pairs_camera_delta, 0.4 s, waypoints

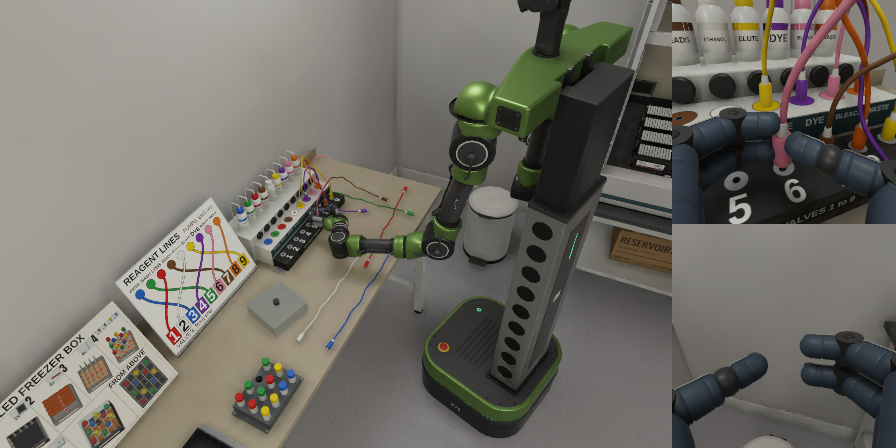R 824 -447 2197, 22 -61 76, 97 3 -26, 22, tips 0 -20 130, 12 19 131, -12 19 131. L -77 -55 1926, -65 -44 62, 76 -40 51, 3, tips 0 9 124, 12 -11 130, -12 -12 131. Base. Camera 2121, -7 -74 -67

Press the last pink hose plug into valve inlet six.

R: grip=+1 thumb thumb_x=+0 thumb_y=+0 thumb_z=+0 index index_x=+0 index_y=+0 index_z=+0 middle middle_x=+0 middle_y=+0 middle_z=+0 | L: position x=-3 y=+0 z=+10 rotation rx=-0.2 ry=+0.1 rz=-0.1 grip=-3 thumb thumb_x=+0 thumb_y=-15 thumb_z=-10 index index_x=+0 index_y=+17 index_z=-10 middle middle_x=+0 middle_y=+18 middle_z=-12 | base forward=+0 left=+0 turn_left=+0.0
